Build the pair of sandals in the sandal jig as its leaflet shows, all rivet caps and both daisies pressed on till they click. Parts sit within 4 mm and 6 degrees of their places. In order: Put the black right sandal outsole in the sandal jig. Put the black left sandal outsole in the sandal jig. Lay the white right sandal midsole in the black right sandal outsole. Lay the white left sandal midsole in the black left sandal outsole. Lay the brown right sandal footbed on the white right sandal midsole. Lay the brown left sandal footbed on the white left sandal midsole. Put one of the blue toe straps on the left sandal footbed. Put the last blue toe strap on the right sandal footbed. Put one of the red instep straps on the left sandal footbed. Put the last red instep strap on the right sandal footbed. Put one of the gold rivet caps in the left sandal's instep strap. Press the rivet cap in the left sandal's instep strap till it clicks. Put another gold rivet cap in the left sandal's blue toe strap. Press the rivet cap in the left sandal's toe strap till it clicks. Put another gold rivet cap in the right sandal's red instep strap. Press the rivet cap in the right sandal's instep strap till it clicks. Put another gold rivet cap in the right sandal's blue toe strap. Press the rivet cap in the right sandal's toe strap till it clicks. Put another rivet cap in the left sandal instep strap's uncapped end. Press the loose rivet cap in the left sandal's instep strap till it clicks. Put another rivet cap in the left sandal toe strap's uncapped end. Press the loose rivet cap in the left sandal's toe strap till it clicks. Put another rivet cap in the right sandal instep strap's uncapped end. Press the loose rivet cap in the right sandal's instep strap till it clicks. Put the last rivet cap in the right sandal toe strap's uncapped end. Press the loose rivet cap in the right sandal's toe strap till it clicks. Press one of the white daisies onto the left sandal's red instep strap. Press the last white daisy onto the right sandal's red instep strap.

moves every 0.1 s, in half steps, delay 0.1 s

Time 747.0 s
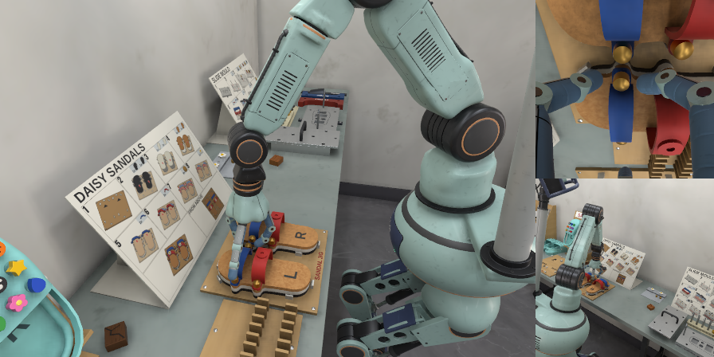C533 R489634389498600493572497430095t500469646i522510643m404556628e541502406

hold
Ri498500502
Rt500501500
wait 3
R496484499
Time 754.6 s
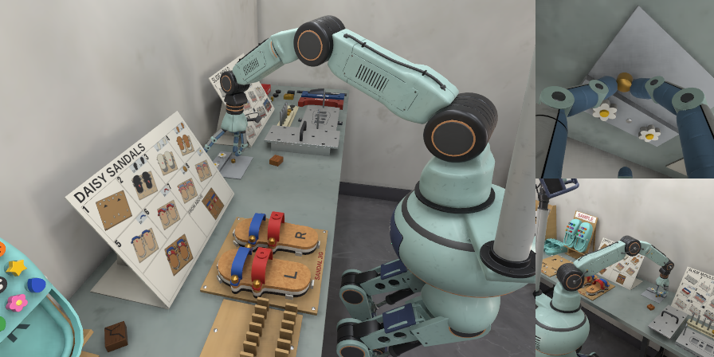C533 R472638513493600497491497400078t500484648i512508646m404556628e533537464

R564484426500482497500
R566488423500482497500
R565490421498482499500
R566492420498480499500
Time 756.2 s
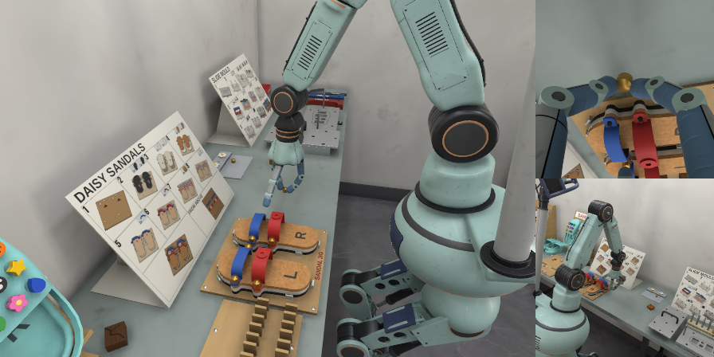C533 R512628436497600495557498418078t500483648i512508646m404556628e557491426

R483498406497472500500
R488512431497480500500
R493522459497488500500
R494518482
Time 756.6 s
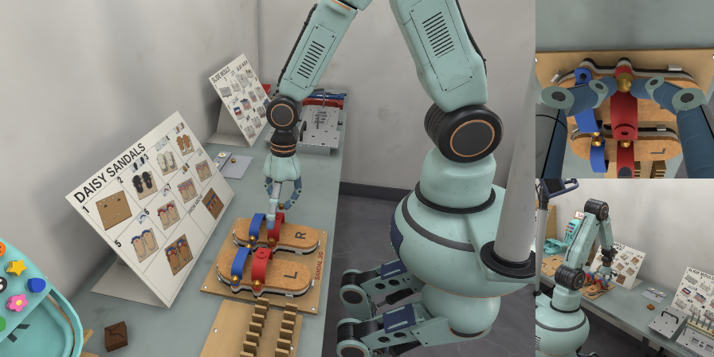C533 R509629418498600494571497429078t500483648i512508646m404556628e556491419

R497506495500498500500
hold
hold
R498508499497500500500
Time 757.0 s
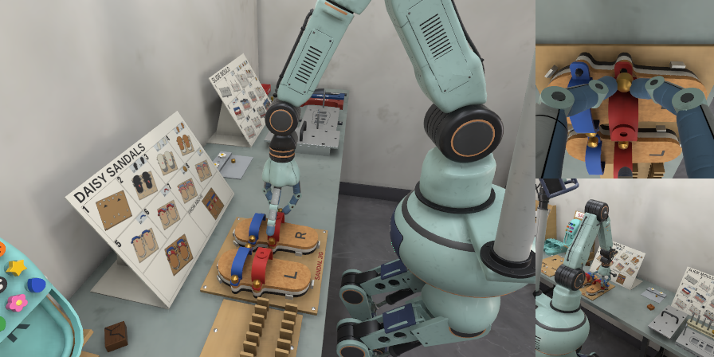C533 R508630417498600494572497430078t500483648i512508646m404556628e553493418

R497516497
R498518499
R498514499
R500508500
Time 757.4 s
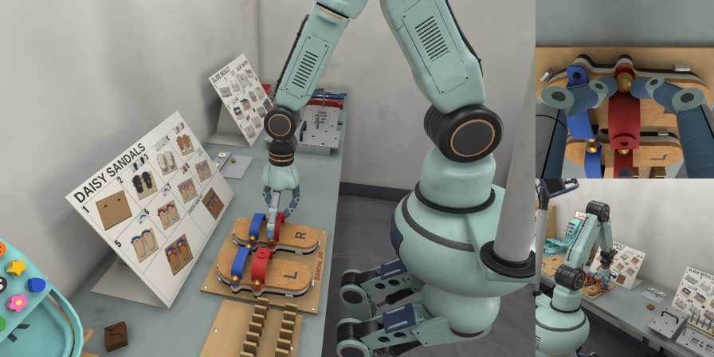C533 R508634417498600493572496430078t500483648i512508646m404556628e551494419

hold
hold
hold
Rt500485500i508505499
Rt500489497
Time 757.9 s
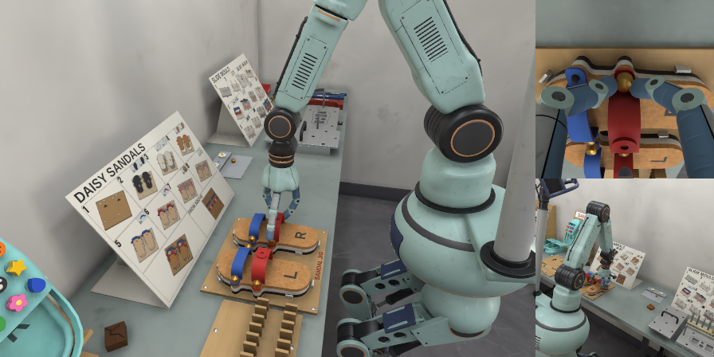C533 R508634417498600493572496430078t500484648i512508646m404556628e550495419

Rt500490497i508505499
Rt500497499i509505500
Rt500501501i504502501
Rt500503502i502500502
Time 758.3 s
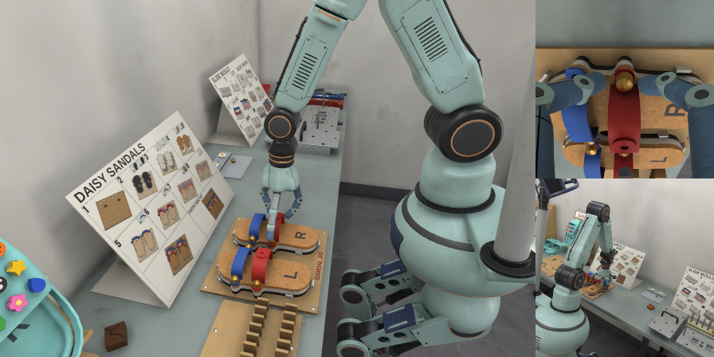C533 R508634417498600493572496430093t500472645i520513645m404556628e550495419

hold
Ri499499501
Rt500501500i499499500
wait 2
R503482497
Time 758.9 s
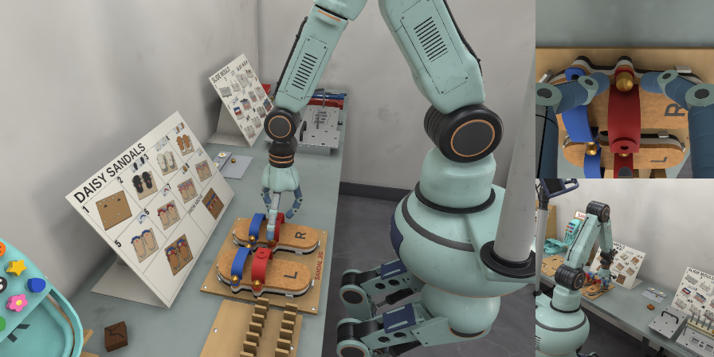C533 R508634417498600493572496430092t500475647i522513647m404556628e550495419

R508468497
R522478493
R530496489
R521506491
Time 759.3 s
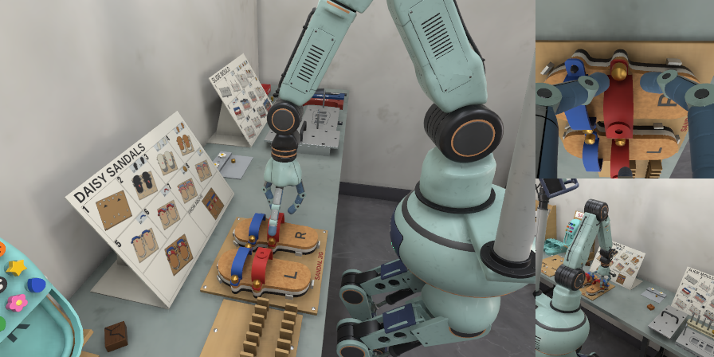C533 R510630416498600493572496430091t500475647i522512647m404556628e555492418

R508512497
R499514502
R497512503
R497514503
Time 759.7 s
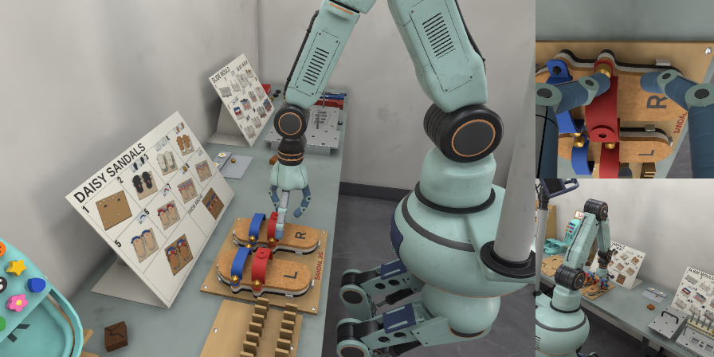C533 R513632415498600493572496430091t500476646i522512647m404556628e555492418

R497518503t500496502
Rt500493503
Rt500489505
Rt500485507
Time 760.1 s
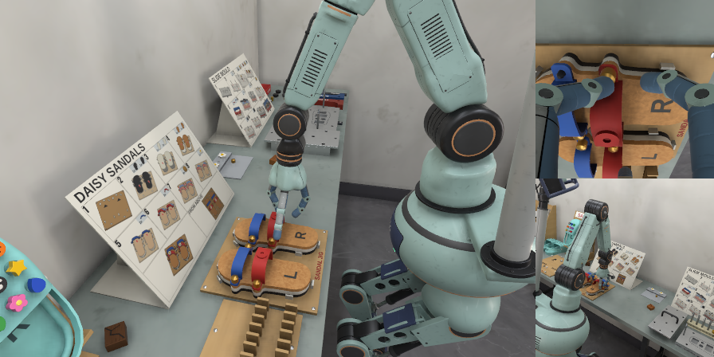C533 R512632415497600493572498430088t500480644i522512647m404556628e554492418

Rt500482507
R503510500t500480507
R502494504t500477507
R501476517498504496500t500477505
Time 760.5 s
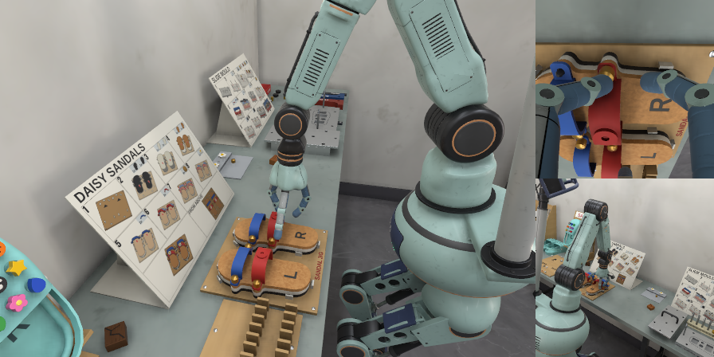C533 R513632415497600493572498430090t500478646i522512647m404556628e554492418

R504474554500518497500t500498499
R508482586500530500500t500513496
R509492606500534500500t500516496
R505500610501534498500t500512497
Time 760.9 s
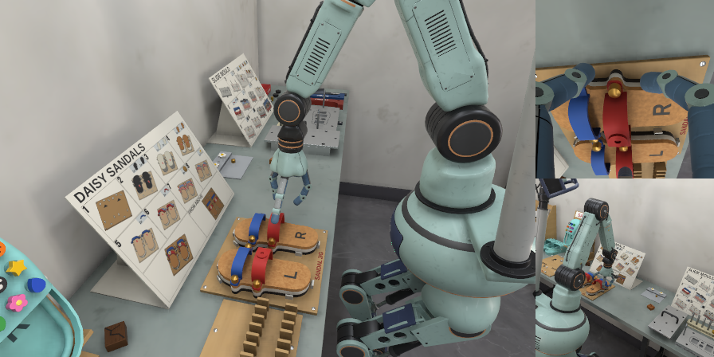C533 R514628426497600493563497422099t500463650i522512647m404556628e559490421

R495504610501534498500
R484504608501534498500
R468504605501530498500
R455504598503528500500
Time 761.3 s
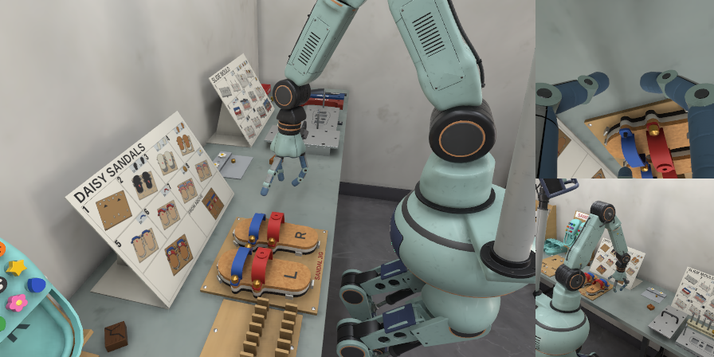C533 R513628450496600493540496409092t500475647i522512647m404556628e557492430

R443502594503526500500
R438502587503524500500
R431502586503522500500
R428502581502520501500
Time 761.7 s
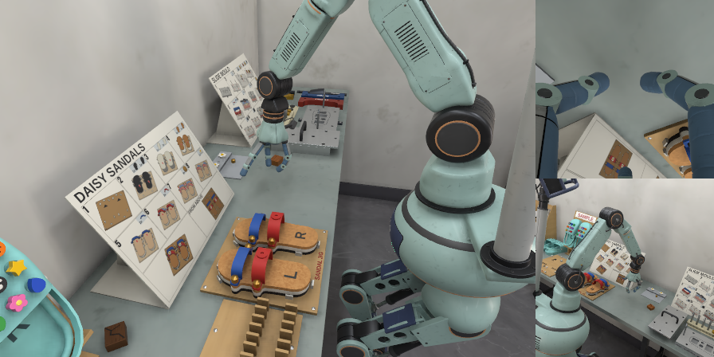C533 R502628471495600495521496402091t500475647i522512647m404556628e550500440

R425502581502520501500
R424504579502520501500
R424504577502520501500
R425506578502520501500
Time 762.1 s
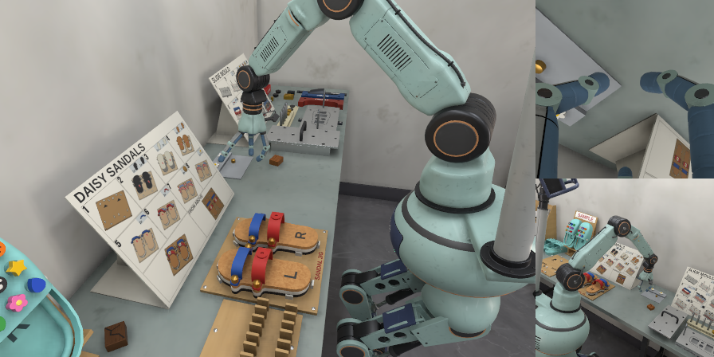C533 R486629489495600496506496400091t500475647i522512647m404556628e542512449

R429514573502518501500
R435526566500516503500
R457538544500512503500
R479544521
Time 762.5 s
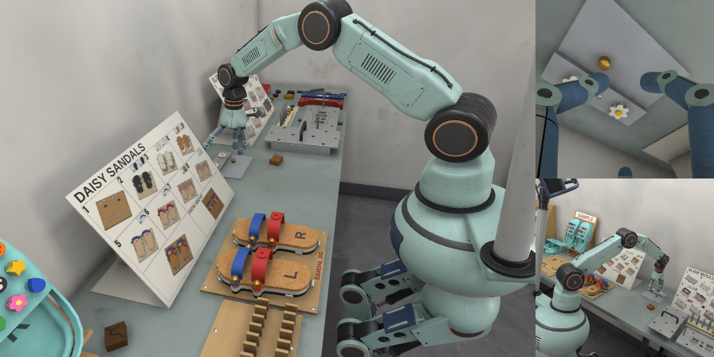C533 R470632505494600496492496400091t500475647i522512647m404556628e534529459

R491530508502502501500
hold
hold
hold
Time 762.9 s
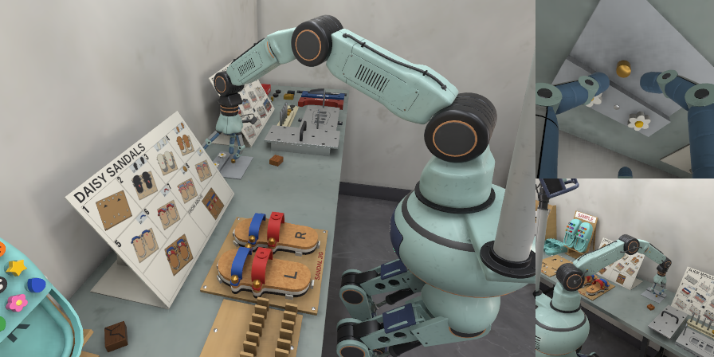C533 R468638509494600497489496401091t500475647i522512647m404556628e532537461

R502514501
R500528503500502503500
R500530503
R502522501
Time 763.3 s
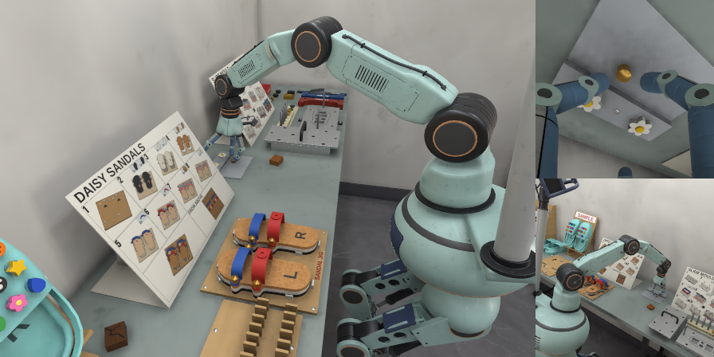C533 R468641509493600497489496401091t500475647i522512647m404556628e531538461

R500510500
hold
hold
Rt500510500i492495500
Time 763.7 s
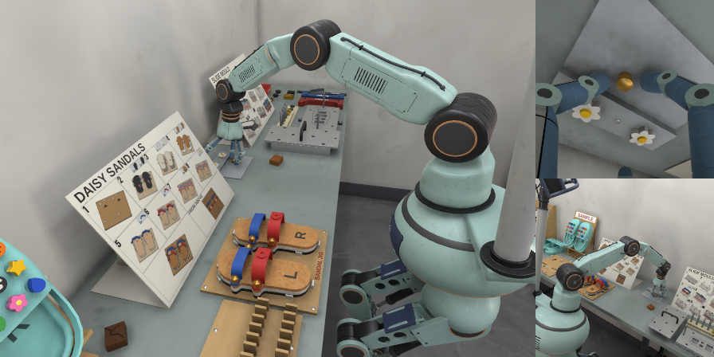C533 R468644509492600497489496401091t500475647i522512647m404556628e531539462

hold
hold
hold
Ri496498499
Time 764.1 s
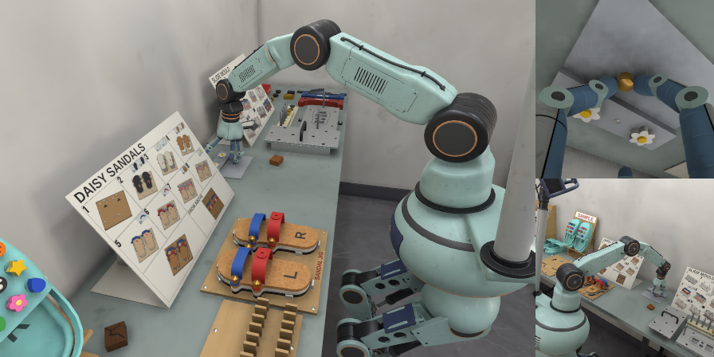C533 R468644509492600497489496401081t500484647i515509647m404556628e531539462

Rt500502499i495497499
Rt500503498i493497498
Rt500503497i493496497
Rt500504497i494495497
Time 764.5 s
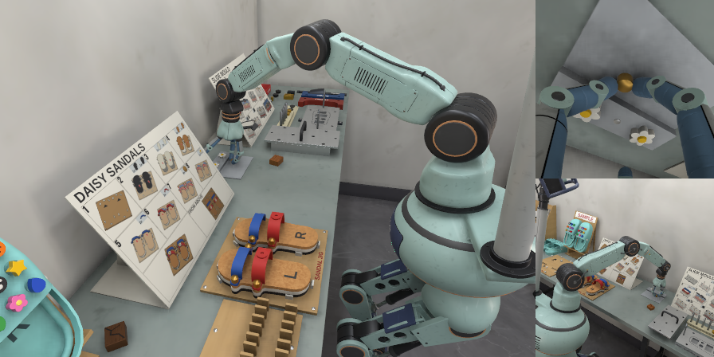C533 R468644509492600497489496401079t500484647i512509647m404556628e531539462

Ri497493497
hold
hold
R500486500
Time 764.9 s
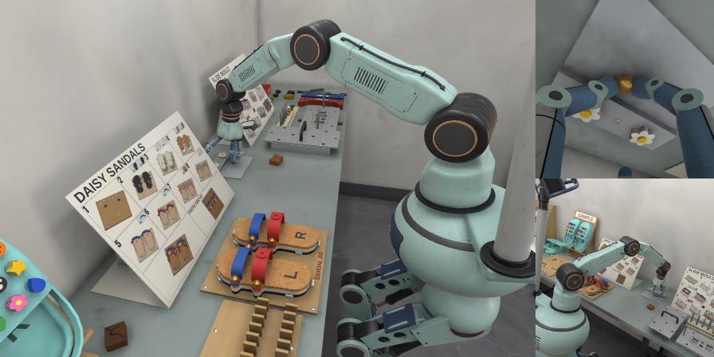C533 R468644509492600497489496401078t500484646i512508647m404556628e531539462

R503472497
R519460484501494498500
R537456466501486498500
R553456448500478500500
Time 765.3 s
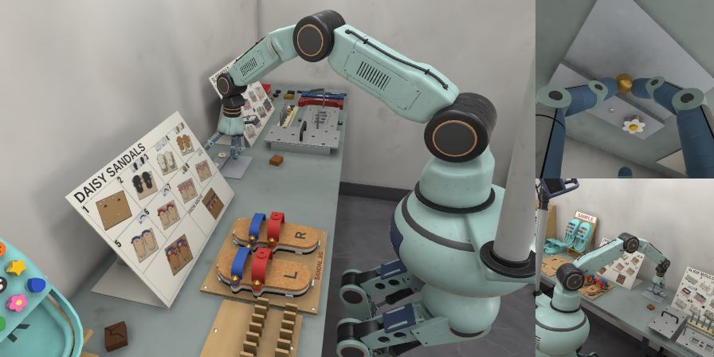C533 R470637507493600498492497400078t500484646i512508647m404556628e533534460

R565462437498474499500
R568468430500472497500
R568470424500472497500
R556474419500472497500
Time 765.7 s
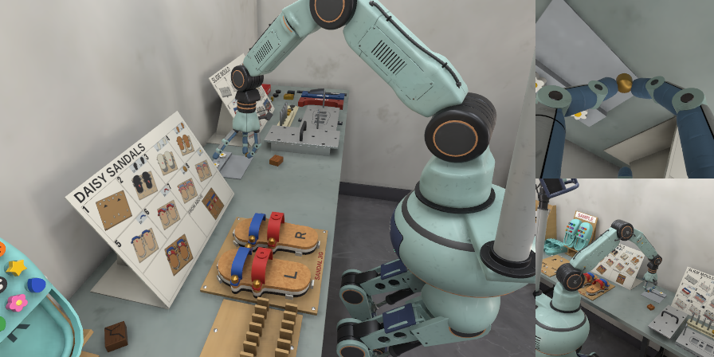C533 R484629492493600497512498401078t500484646i512508647m404556628e540515452

R547478411500470497500
R537484405498470499500
R528488400498470499500
R518494399500472497500
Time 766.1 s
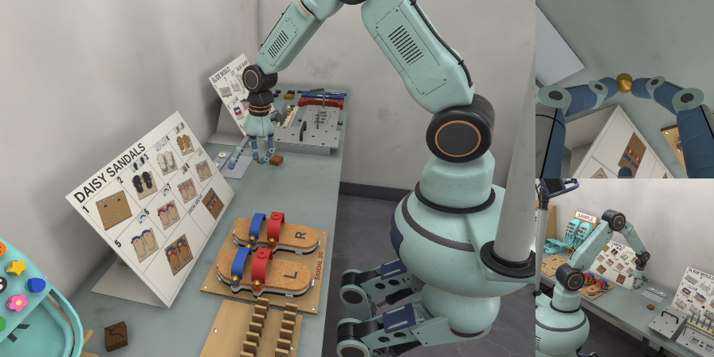C533 R494625472495600496533498406078t500484646i512508647m404556628e548502441

R511498398498474499500
R505500396498474499500
R504500398498474499500
R505500396498474499500
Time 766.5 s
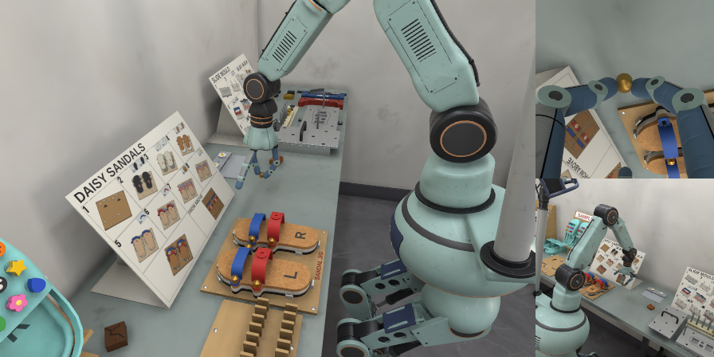C533 R496624449496600496552498415078t500484646i512508647m404556628e551497431

R505500396497474500500
R504506400497474500500
R503514408498476499500
R501526438498484499500
